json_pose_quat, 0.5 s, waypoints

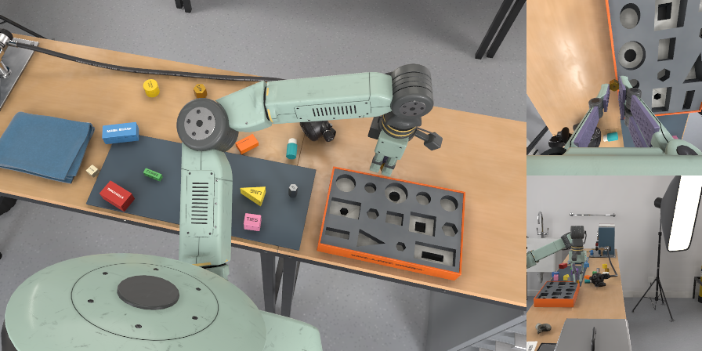R 630 -265 93, 1 -1 -100, -99 15 -1, 14. Camera 88 -147 1000, 45 12 -89, 22 -98 -2
{"arm": {"position": [0.630, -0.265, 0.093], "rotation": [0.001, -0.653, 0.757, -0.004], "gripper": 0.014}}

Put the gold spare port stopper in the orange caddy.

{"arm": {"position": [0.543, -0.204, 0.092], "rotation": [-0.004, -0.697, 0.717, 0.003], "gripper": 0.009}}
